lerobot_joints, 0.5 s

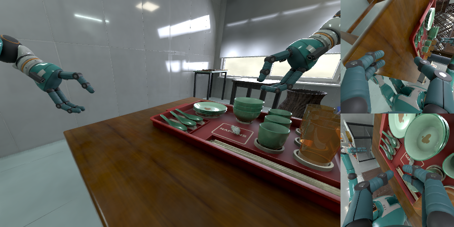R joints 89 76 -64 66 142 -79 94, 587 -286 908, 0 76 -65, -1 -65 -76, 18, tips 0 -16 142, 12 19 145, -12 19 145. L joints 77 66 -44 57 -52 84 -88, 600 284 850, 0 -77 -64, 0 -64 77, 65, tips 0 46 146, 12 -36 147, -12 -35 147. Torso joints 393. Base. Head 0 21. Camera 190 0 958, 94 0 -35, 0 -100 0
{"right_j1.pos": 88.8, "right_j2.pos": 76.5, "right_j3.pos": -64.0, "right_j4.pos": 65.9, "right_j5.pos": 141.5, "right_j6.pos": -79.0, "right_j7.pos": 93.7, "right_grip.pos": 14, "right_thumb_x.pos": 0.0, "right_thumb_y.pos": -16.1, "right_thumb_z.pos": 142.4, "right_index_x.pos": 11.5, "right_index_y.pos": 19.0, "right_index_z.pos": 144.5, "right_middle_x.pos": -11.5, "right_middle_y.pos": 18.6, "right_middle_z.pos": 144.7, "left_j1.pos": 76.7, "left_j2.pos": 65.6, "left_j3.pos": -44.4, "left_j4.pos": 56.8, "left_j5.pos": -52.3, "left_j6.pos": 84.0, "left_j7.pos": -88.3, "left_grip.pos": 51, "left_thumb_x.pos": 0.0, "left_thumb_y.pos": 46.2, "left_thumb_z.pos": 145.8, "left_index_x.pos": 11.5, "left_index_y.pos": -36.3, "left_index_z.pos": 146.9, "left_middle_x.pos": -11.5, "left_middle_y.pos": -35.3, "left_middle_z.pos": 146.9, "t1.pos": 392.6, "forward.pos": 0.0, "left.pos": 0.0, "turn_left.pos": 0.0, "pan.pos": -0.1, "tilt.pos": 20.6}

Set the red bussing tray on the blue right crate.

{"right_j1.pos": 88.8, "right_j2.pos": 76.5, "right_j3.pos": -64.0, "right_j4.pos": 65.9, "right_j5.pos": 141.5, "right_j6.pos": -79.0, "right_j7.pos": 93.7, "right_grip.pos": 27, "right_thumb_x.pos": 0.0, "right_thumb_y.pos": -26.6, "right_thumb_z.pos": 145.2, "right_index_x.pos": 11.5, "right_index_y.pos": 24.8, "right_index_z.pos": 146.6, "right_middle_x.pos": -11.5, "right_middle_y.pos": 24.8, "right_middle_z.pos": 146.7, "left_j1.pos": 76.6, "left_j2.pos": 65.6, "left_j3.pos": -44.4, "left_j4.pos": 56.8, "left_j5.pos": -52.3, "left_j6.pos": 84.0, "left_j7.pos": -88.3, "left_grip.pos": 29, "left_thumb_x.pos": 0.0, "left_thumb_y.pos": 30.4, "left_thumb_z.pos": 145.3, "left_index_x.pos": 11.5, "left_index_y.pos": -25.2, "left_index_z.pos": 147.0, "left_middle_x.pos": -11.5, "left_middle_y.pos": -24.1, "left_middle_z.pos": 146.4, "t1.pos": 392.6, "forward.pos": -0.1, "left.pos": -0.1, "turn_left.pos": 0.0, "pan.pos": -0.1, "tilt.pos": 20.6}
